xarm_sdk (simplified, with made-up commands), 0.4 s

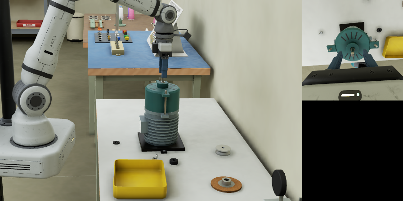R 498 250 1014, 0 0 -100, 18 -98 0, 59. Base. Camera 558 -1609 1531, -5 95 -32, 100 6 3
arm.set_servo_cartesian([498.1, 250.4, 1014.0, -179.9, 0.0, 10.3])
arm.set_gripper_position(453)
base.move(0.0, 0.0, 0.0)

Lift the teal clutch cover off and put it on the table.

arm.set_servo_cartesian([498.8, 249.7, 969.4, -179.6, -0.1, 10.2])
base.move(0.3, 0.0, 0.0)
